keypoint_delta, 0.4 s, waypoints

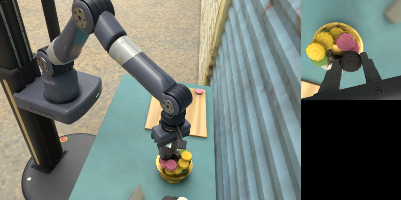R 91 656 506, 0 100 1, -87 1 -49, 36. Base. Camera 792, 3 65 75, 100 -5 0

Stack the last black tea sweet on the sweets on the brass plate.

R499501496495500498503499502 B500500500
